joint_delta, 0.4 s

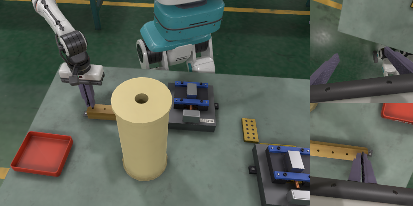R joints 88 101 -95 115 87 -84 41, 305 -493 79, 0 0 -100, -44 -90 0, 4. L joints -20 124 33 103 123 -91 29, 398 362 293, 0 0 -100, 0 -100 0, 128. Torso joints 288. Base. Camera 952 -484 790, -61 22 -76, 34 94 0

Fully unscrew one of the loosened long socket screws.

R503501507501503491500518 B500500500
